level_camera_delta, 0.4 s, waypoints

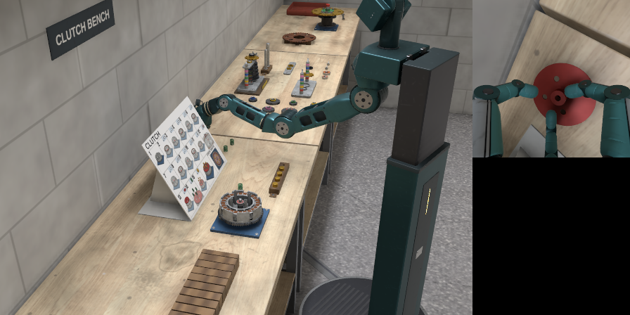R -203 1023 2087, -41 90 16, 87 43 -23, 47, tips 0 -31 136, 28 16 136, -27 16 136. Base. Camera 1905, -1 47 88, 100 2 0

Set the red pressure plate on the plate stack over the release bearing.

R501517501500500500492t500503500i496498500m504498500 B500500500
